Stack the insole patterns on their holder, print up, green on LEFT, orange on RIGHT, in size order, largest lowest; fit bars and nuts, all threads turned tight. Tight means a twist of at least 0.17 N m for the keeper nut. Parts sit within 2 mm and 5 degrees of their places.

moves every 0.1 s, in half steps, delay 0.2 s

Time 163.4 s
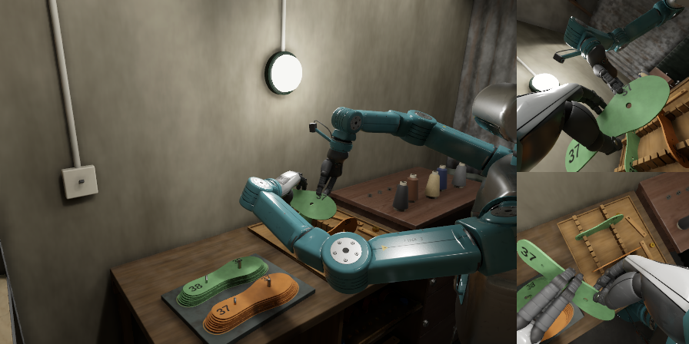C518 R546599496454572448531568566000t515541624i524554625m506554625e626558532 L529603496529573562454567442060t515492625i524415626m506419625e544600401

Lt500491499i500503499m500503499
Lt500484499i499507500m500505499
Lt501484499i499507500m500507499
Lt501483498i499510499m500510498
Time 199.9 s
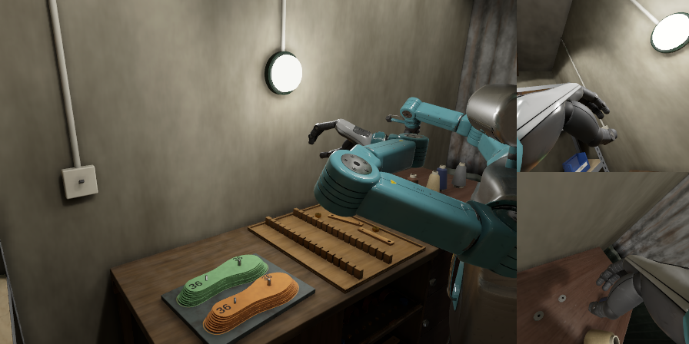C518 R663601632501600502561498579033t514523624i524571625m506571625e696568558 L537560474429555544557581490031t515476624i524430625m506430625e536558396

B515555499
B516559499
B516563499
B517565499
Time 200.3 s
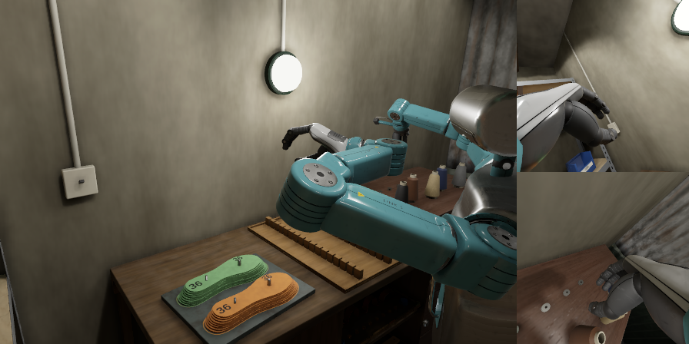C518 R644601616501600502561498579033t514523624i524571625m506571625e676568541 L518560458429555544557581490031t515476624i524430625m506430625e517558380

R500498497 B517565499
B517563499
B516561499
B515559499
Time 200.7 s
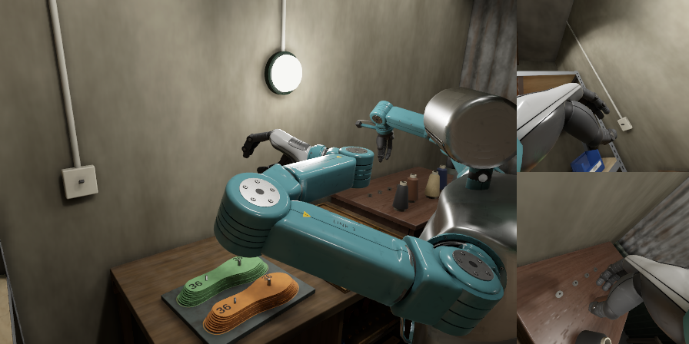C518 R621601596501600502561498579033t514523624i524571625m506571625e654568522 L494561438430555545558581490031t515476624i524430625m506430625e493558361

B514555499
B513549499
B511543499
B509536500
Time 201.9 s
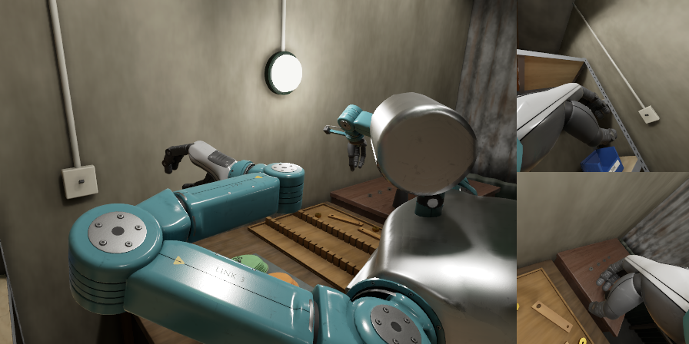C518 R591601571501600502562498579033t514523624i524571625m506571625e623568496 L464560414430555545557581490031t515476624i524430625m506430625e462558336

hold
hold
R499514501
R497530500
R496558502
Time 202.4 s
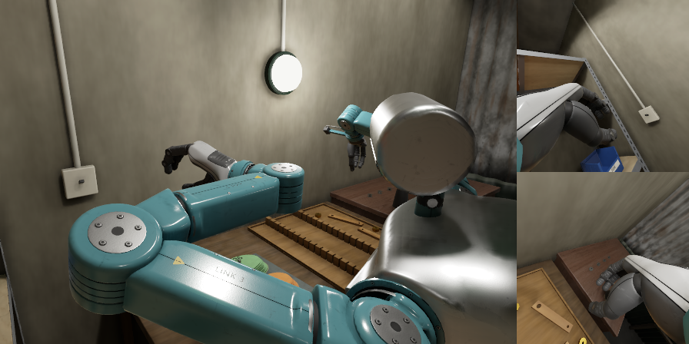C518 R591601571501600502561498579033t514523624i524571625m506571625e623568496 L464561413430555545557581490031t515476624i524430625m506430625e462558336

R492580503
R490594502
R490598502
R492596503
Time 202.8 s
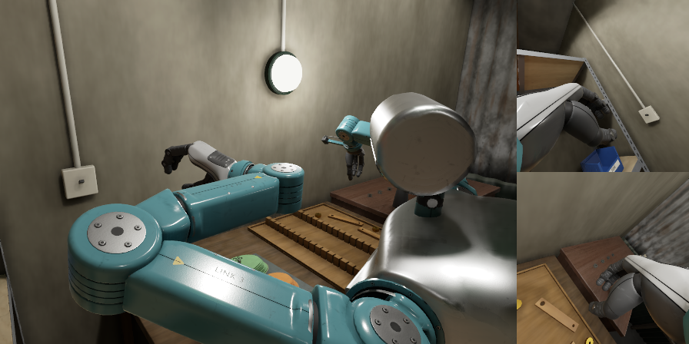C518 R589615571502600502561498579033t514523624i524571625m506571625e624573497 L464561413430555545557581490031t515476624i524430625m506430625e462558335

R492588503e486514507
R493566502
R496540502
R497520500
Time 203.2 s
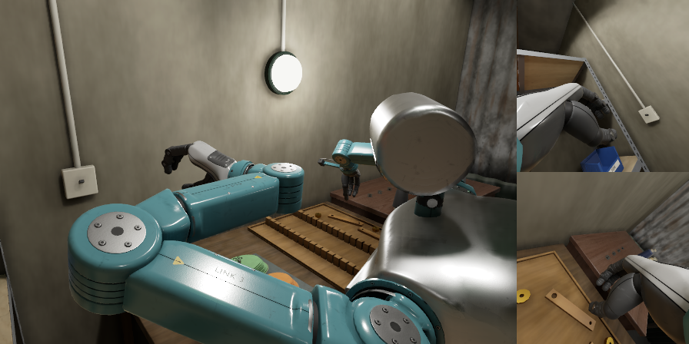C518 R588634572502600502561498579033t514523624i524571625m506571625e621576498 L464560413430555545557581490031t515476624i524430625m506430625e462558335

R500506500
hold
hold
R494510500500498500500
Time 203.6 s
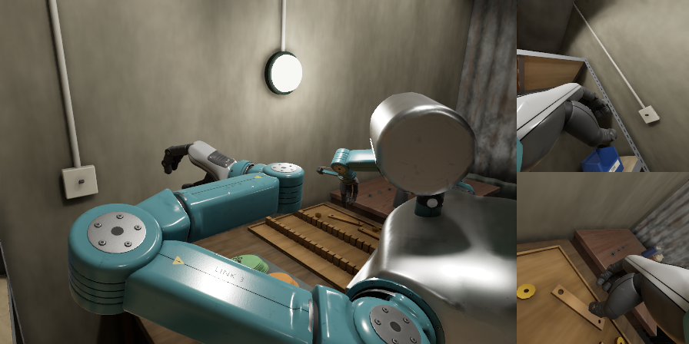C518 R587638572501600502561498579033t514523624i524571625m506571625e621577498 L464561413430555545557581490031t515476624i524430625m506430625e462558335

R489524498
R483538498
R481546497500498500500
R486546498
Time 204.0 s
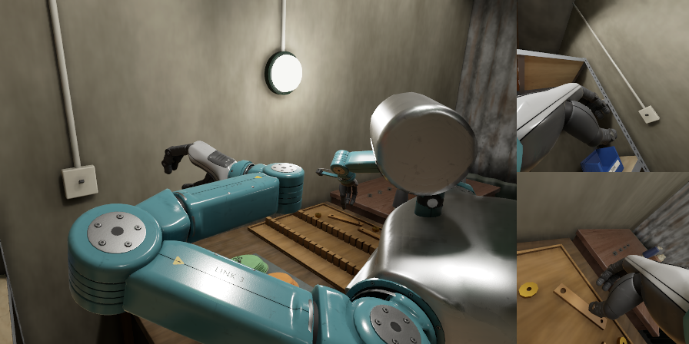C518 R586641572501600502561498579033t514523624i524571625m506571625e619578499 L464561413430555545557581490031t515476624i524430625m506430625e462558335

R493540499t501504500i500497500m500498500
R500532500t501506500i500495500m500496500
R500524500i500495500m500496500
R500514500t500505500i500495500m500496500
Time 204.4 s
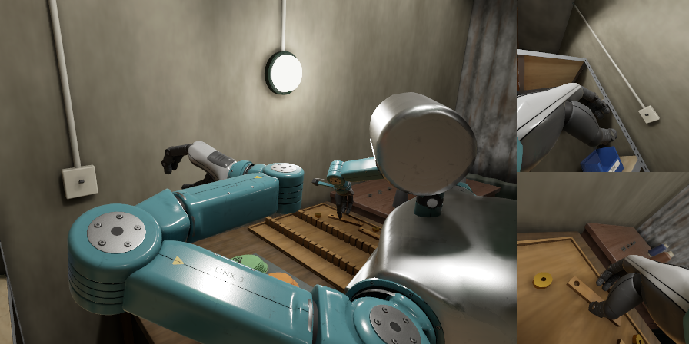C518 R583651571501600502560498580030t515525624i524569625m506570625e616581499 L464561413430555545557581490031t515476624i524430625m506430625e462558335

Rt500504500i500495500m500496500
Rt500504500i500495500m500496500
Rt500499500i500499500m500496500
Rt500502499i499498499m501500500
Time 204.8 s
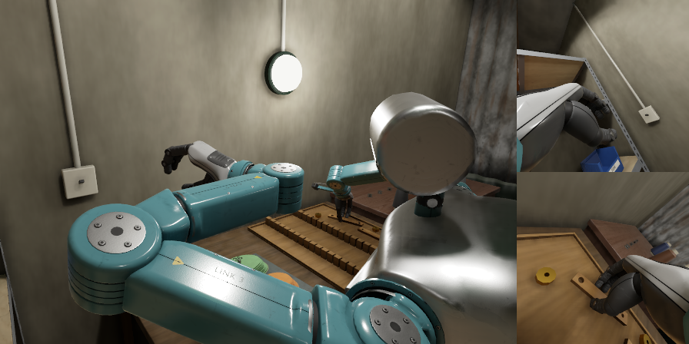C518 R583653571501600502560498580020t515529625i524564626m506564625e615582499 L464560413430555545557581490031t515476624i524430625m506430625e462558335

R500502500t500508498i499495499m500498499
Rt501515496i499493498m500496498
Rt501518495i499492498m499494498
Rm499494497
Ri498491497m499493497
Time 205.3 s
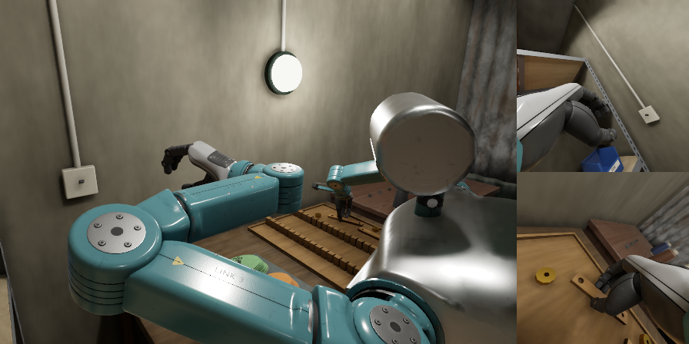C518 R583653571501600502560498580017t515531624i524563626m506564625e615582499 L464561413430555545557581490031t515476624i524430625m506430625e462558335

R500492500
R500476500t502516495
R496458496500494500500
R485444487500482500500
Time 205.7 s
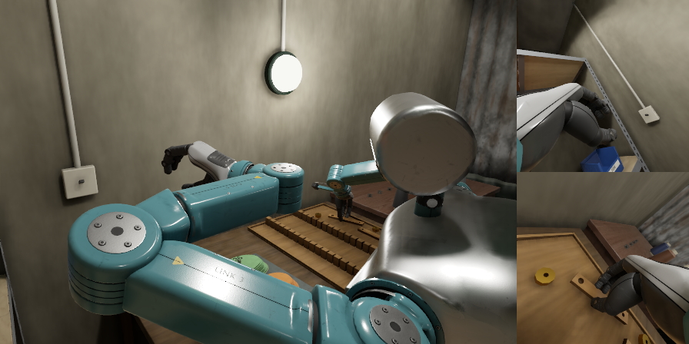C518 R583651571501600502560498580017t514531624i524562626m506563625e616581499 L464561413430555545557581490031t515476624i524430625m506430625e462558336

R469448472500462500500
R449466455500438500500
R431482445499420499500
R421486444497410500500
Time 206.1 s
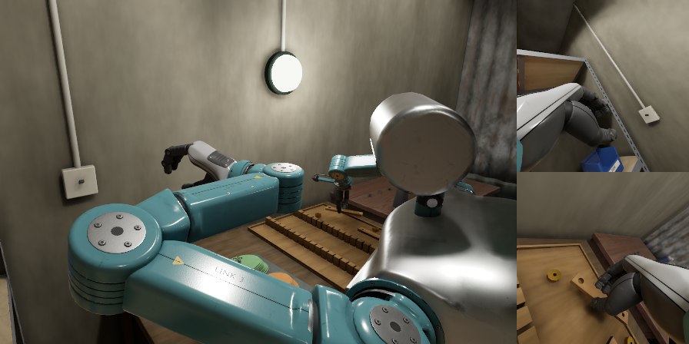C518 R577641566501600502536497593017t515531624i524562626m506563625e625579497 L464560413430555545557581490031t515476624i524430625m506430625e462558335

R413484447499408501500
R408482453499408501500e506492500
R403482459499406501500
R400480462499406501500
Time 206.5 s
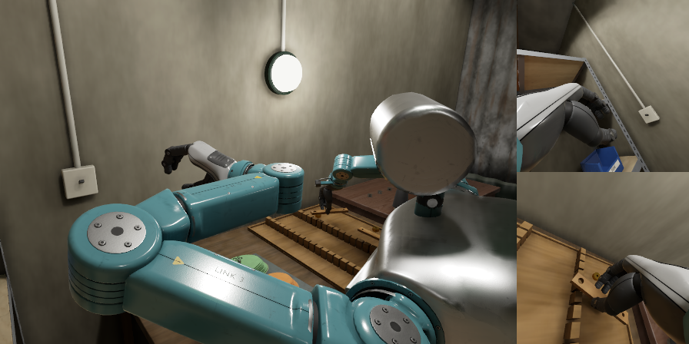C518 R559638554500600502471498596017t515531624i524562626m506563625e630579495 L464560413430555545557581490031t515476624i524430625m506430625e462558335

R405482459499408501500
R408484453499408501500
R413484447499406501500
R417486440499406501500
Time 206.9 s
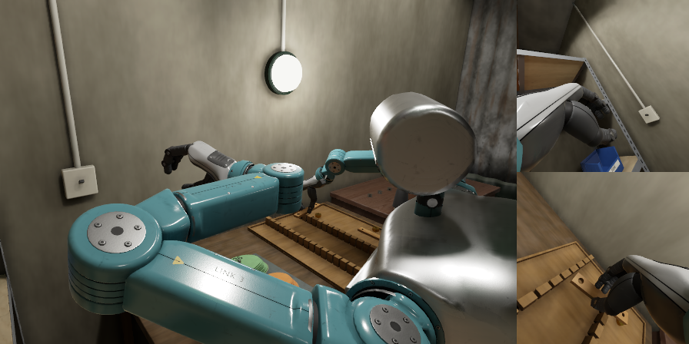C518 R539634545500600501417499556017t515531624i523562626m506563625e622577498 L464561413430555545557581490031t515476624i524430625m506430625e462558335

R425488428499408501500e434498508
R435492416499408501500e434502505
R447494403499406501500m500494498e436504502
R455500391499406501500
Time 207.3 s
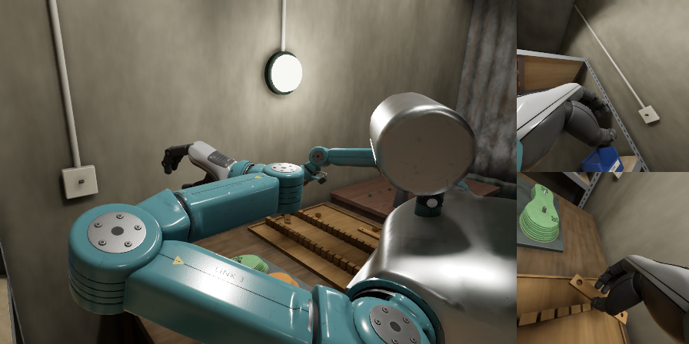C518 R523631530499600500400499491000t516543621i522555623m506558623e608577500 L464561413430555545557581490031t515476624i524430625m506430625e462558336

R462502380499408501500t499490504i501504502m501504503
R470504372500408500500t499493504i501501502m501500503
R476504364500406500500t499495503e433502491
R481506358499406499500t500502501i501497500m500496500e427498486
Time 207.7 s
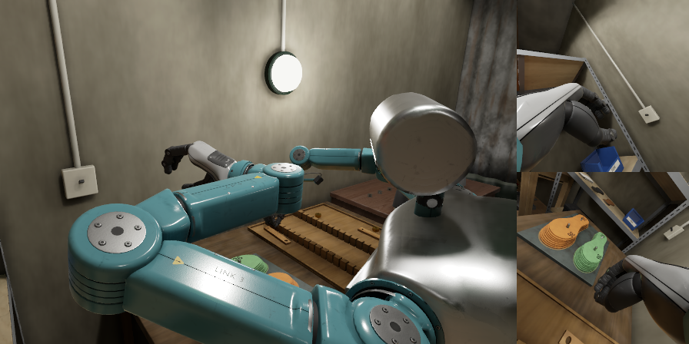C518 R514631505498600499429498430005t516538623i523558625m506559625e595579500 L464561413430555545557581490031t515476624i524430625m506430625e462558336

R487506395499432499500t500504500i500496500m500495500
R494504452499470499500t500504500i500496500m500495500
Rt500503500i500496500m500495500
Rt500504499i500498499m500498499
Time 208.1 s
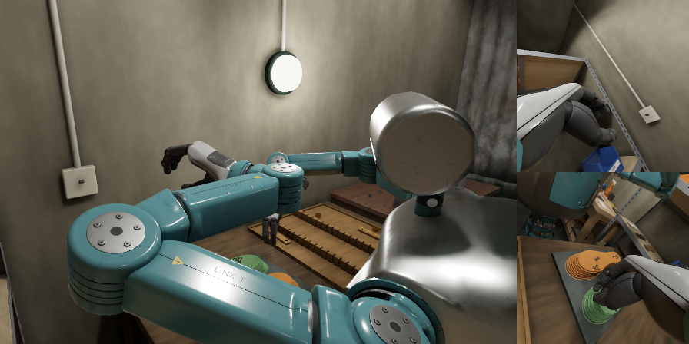C518 R511632484499600498470498405000t515541624i524554625m507554625e584579498 L463561413430555545557581490031t515476624i524430625m506430625e462558335

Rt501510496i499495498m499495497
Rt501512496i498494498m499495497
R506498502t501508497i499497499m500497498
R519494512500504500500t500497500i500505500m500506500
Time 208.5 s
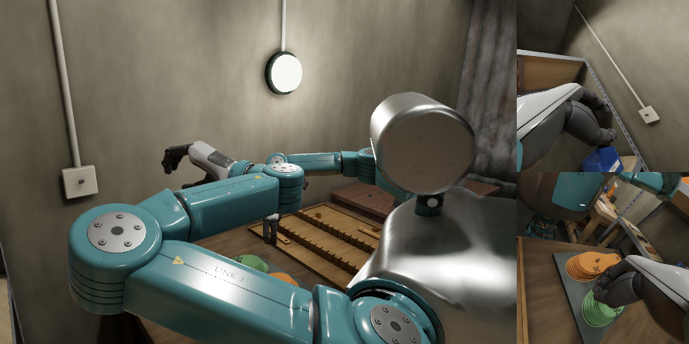C518 R511632484500600498470498405000t515544623i524552625m506551624e584579498 L464561413430555545557581490031t515476624i524430625m506430625e462558335

R541486523500508500500t500484501i501513501m500515501
R568476538500514500500t500479501i502519501m500518501
R587466550500518500500i500514500
R598456555500520500500e602486505
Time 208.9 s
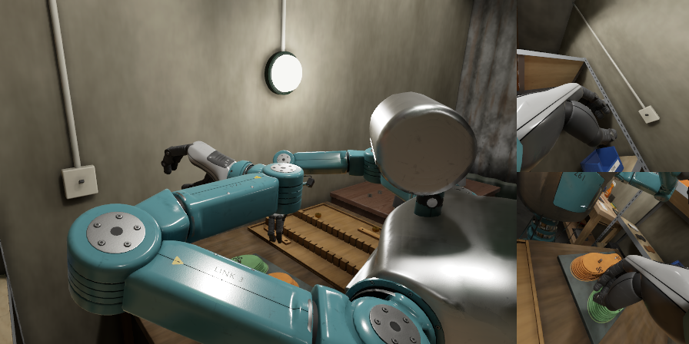C518 R520629489499600498464498407017t515532624i525564626m506564625e594579499 L463561413430555545557581490031t515476624i524430625m506430625e462558335

R603452556500520500500e605486496
R604456557499520499500m500501500e596494491
R604464560499520499500e587500486
R603476559500520497500
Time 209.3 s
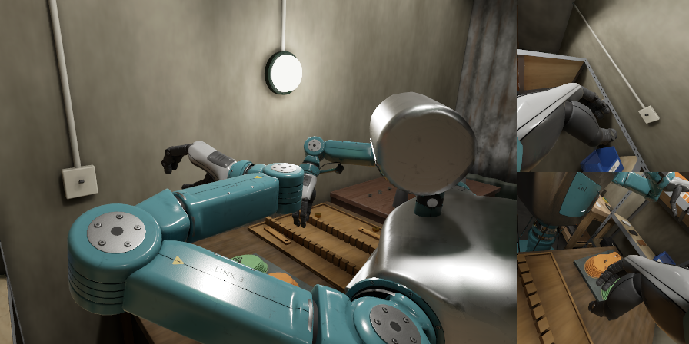C518 R541620501498600498451498413033t515523624i524571625m506571625e616576499 L464560413430555545557581490031t515476624i524430625m506430625e462558335

R603490559501520499500
R603510559500520500500
R603528559500520500500
R603542559500520497500
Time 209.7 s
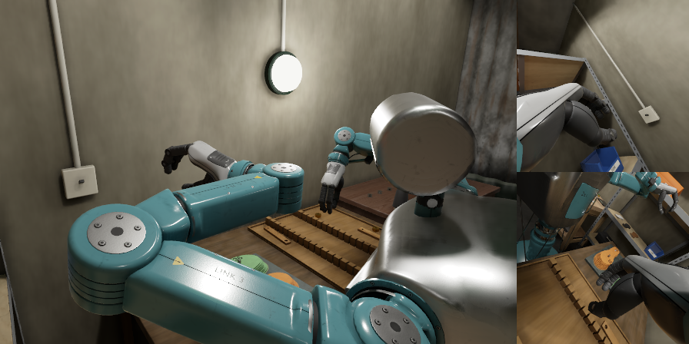C518 R564618513498600498438497422033t515523624i524571625m506571625e633579494 L464560413430555545557581490031t515476624i524430625m506430625e462558335

R604548557500522497500
R604552557501522499500
R600552556501520499500
R588550551501516499500
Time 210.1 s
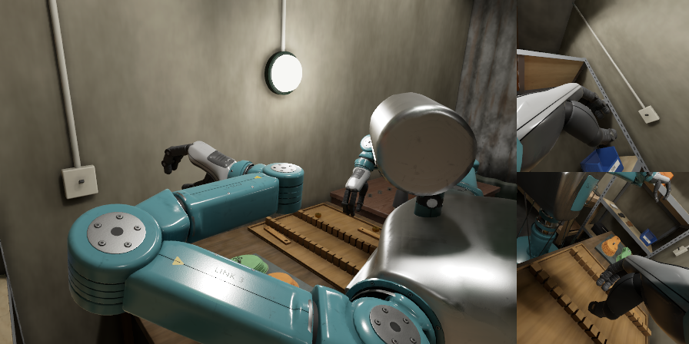C518 R586627525498600498426497432033t515523624i524571625m506571625e643583489 L464561413430555545557581490031t515476624i524430625m506430625e462558335

R569544540501514499500
R543534524
R519520512501504499500
R504510504
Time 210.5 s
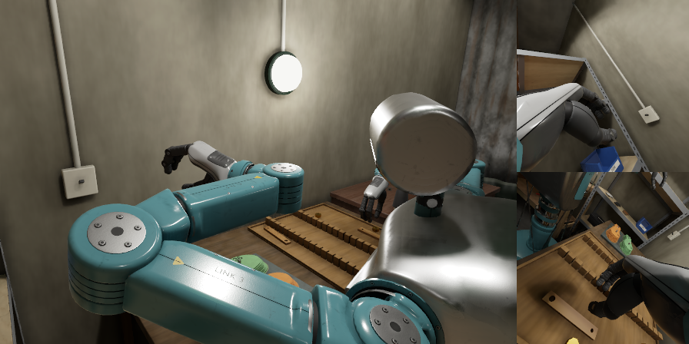C518 R601637534498600498420498440033t515523624i524571625m506571625e645584488 L464561413430555545557581490031t515476624i524430625m506430625e462558335

R501502501
hold
hold
R503510503
R509524505
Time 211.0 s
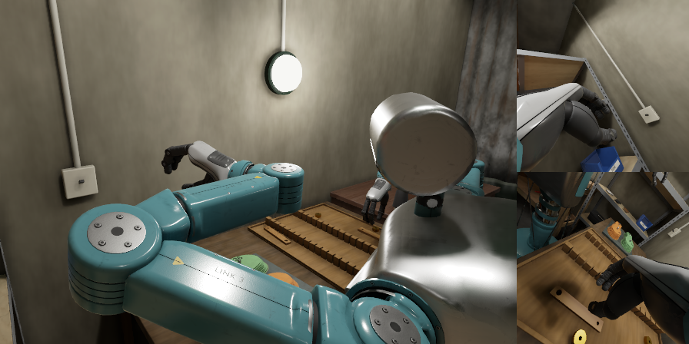C518 R602638534499600499420498441033t515523624i524571625m506571625e645584488 L464561413430555545557581490031t515476624i524430625m506430625e462558335

R513540509
R515550510501500501500
R510548506
R506540502t500503500i500498500m500497500
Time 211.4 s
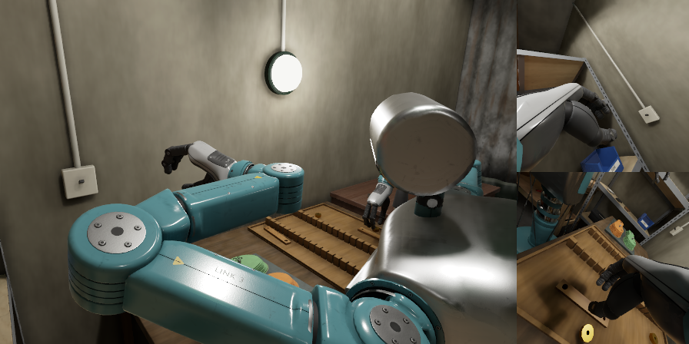C518 R604645536498600499420498441033t515523624i524571625m506571625e643585489 L464561413430555545557581490031t515476624i524430625m506430625e462558335

R501532501t500505500i500496500m500495500
R500526500500500500500t500505500i500496500m500495500
R499514501t500504500i500496500m500495500
Rt500504500i500496500m500495500
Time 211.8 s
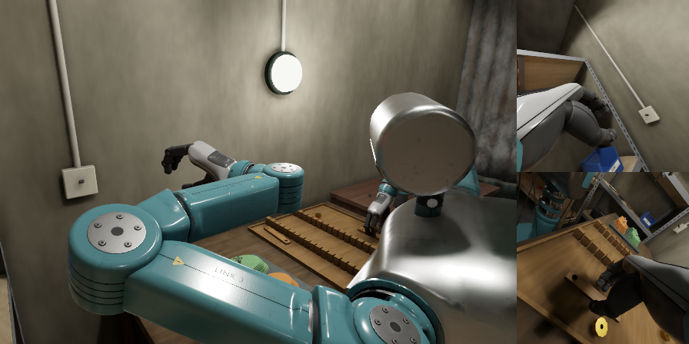C518 R605653536498600499420498441025t515527624i524567625m506567625e641585490 L464561413430555545557581490031t515476624i524430625m506430625e462558335

R500502500t499504500i500495500m500495500
Rt499502500i500495500m500499500
Rt499499500i500498500
Rt500507498m500496498
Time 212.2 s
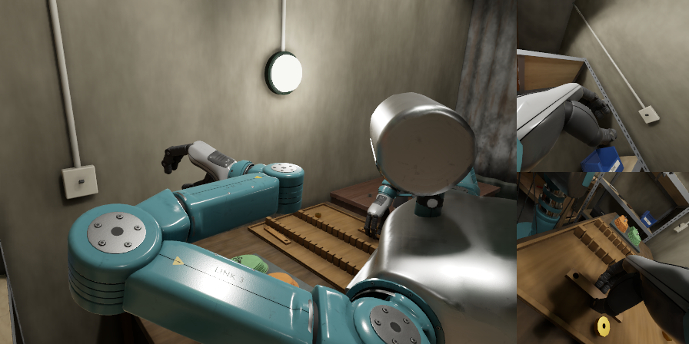C518 R605653536498600499420498441019t515528625i524563626m506563626e641586490 L464560413430555545557581490031t515476624i524430625m506430625e462558335

Rt501513496i499496498m500493497
Rt501517495i498493498m499492497
R500498500
R500484500i499493498
R497464497m500492497
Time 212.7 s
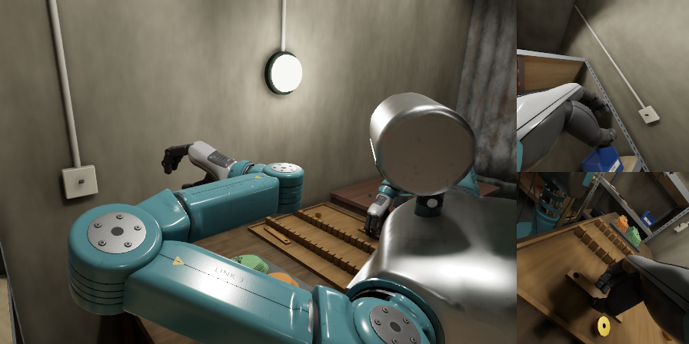C518 R605653537498600499420498441017t516530624i523563625m506562625e641586490 L464561413430555545557581490031t515476624i524430625m506430625e462558336

R485442487500494500500
R470430471500486500500
R446434447500474500500
R423442427499464501500
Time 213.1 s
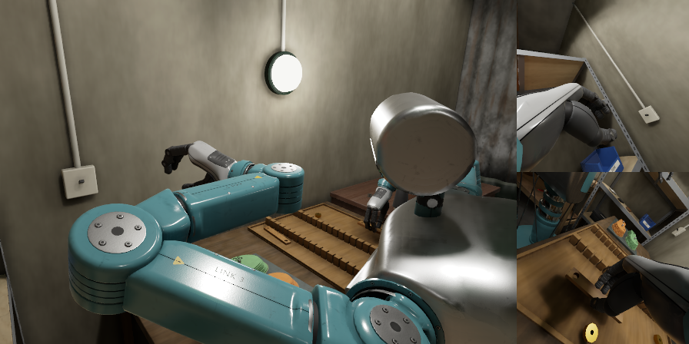C518 R602642534498600499422498437017t515530624i524562625m506562625e645584488 L464560413430555545557581490031t515476624i524430625m506430625e462558335

R412440412497458500500
R410434402499456499500
R409434401500454500500
R408438402499454501500e454486528
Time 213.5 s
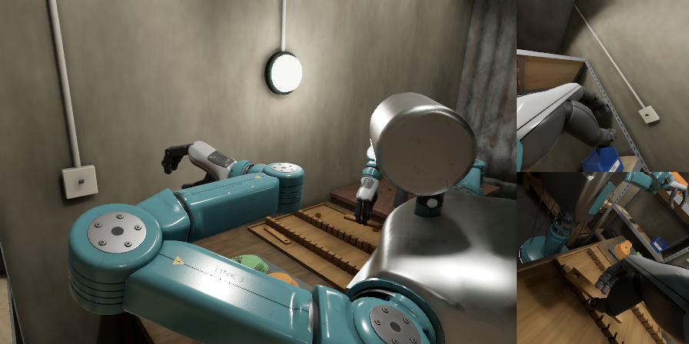C518 R584629516499600499444499417017t515530624i524562625m506562625e644583489 L464561413430555545557581490031t515476624i524430625m506430625e462558336

R402448408497454500500e433476534 Le501498499
R399460415497454500500e413472538
R392478429497454500500e394474535
R386496439497456500500e381476528
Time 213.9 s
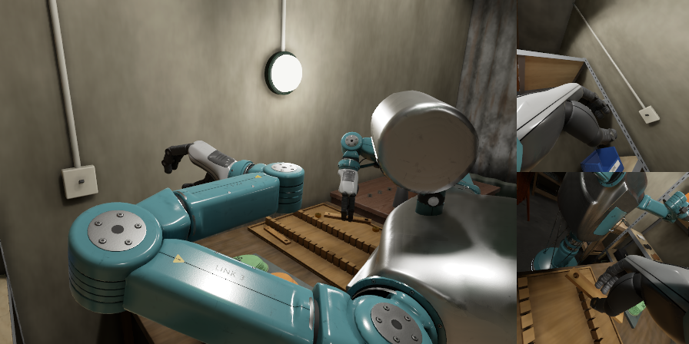C518 R564618497500600499475499403017t515530624i524562625m506562625e631578495 L464560413430555545557581490031t515476624i524430625m506430625e462558336

R381512448497456500500e360480520
R378522454499456501500e353486506
R377530458500456500500
R374530461501456501500
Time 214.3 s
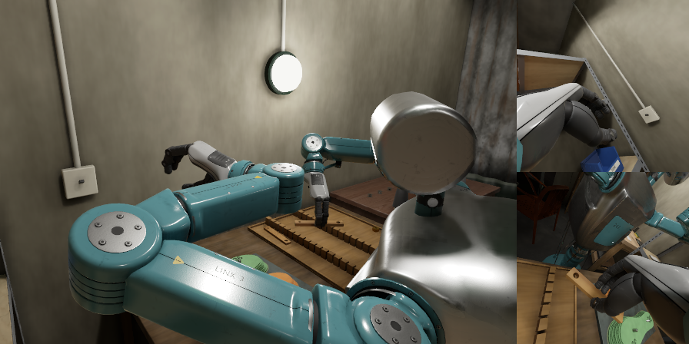C518 R539619485501600498508498400017t515530624i524562625m506562625e602574500 L464560413430555545557581490031t515476624i524430625m506430625e462558336

R379526459500456503500
R390520459500460503500
R417512467501470501500
R449506479501480501500e432498459
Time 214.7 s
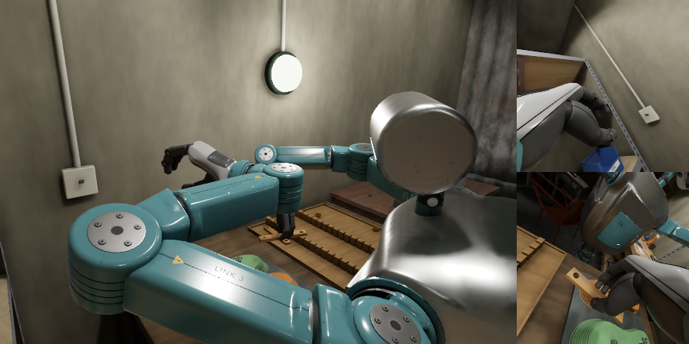C518 R513625477501600498539497408017t515530624i524562625m506562625e569576491 L463561413430555545558581490031t515476624i524430625m506430625e462558336

R477504493
R493502499
hold
hold
